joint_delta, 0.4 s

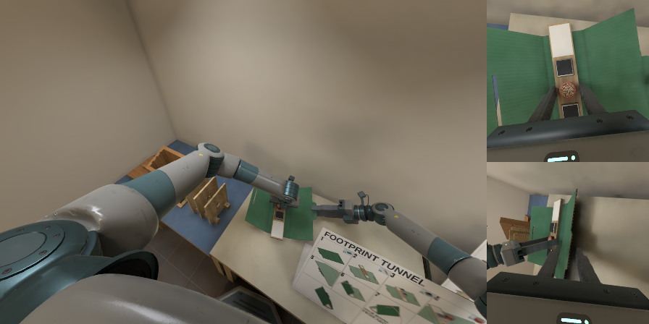R joints 47 40 -76 67 -51 49 -12, 626 -169 58, 6 81 -58, 6 -58 -81, 39. L joints 65 11 -107 84 -132 68 94, 610 0 22, 29 3 -96, 11 -99 0, 57. Torso joints 885. Base. Camera 133 27 811, 65 25 -72, 36 -93 0

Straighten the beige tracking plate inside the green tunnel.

L498493501494497500500490 B500500500
